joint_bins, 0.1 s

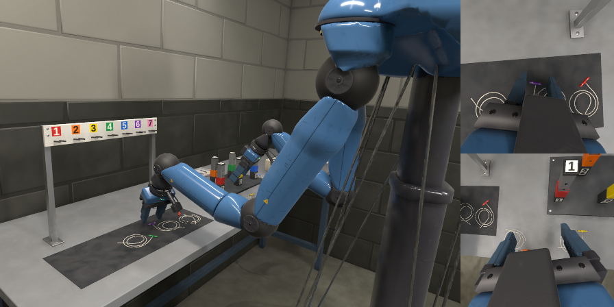R joints 2 -9 143 0 -102 0, 434 -229 127, 53 -2 -85, -3 -100 0, 94. L joints -12 20 89 8 -82 -16, 632 62 30, 41 -23 -88, -49 -87 0, 43. Torso joints 644. Base. Camera 71 854 469, 34 -91 -22, -93 -36 5

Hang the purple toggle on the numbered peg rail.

128 128 128 128 128 128 255 128 128 125 128 131 128 116 128 128 128 128
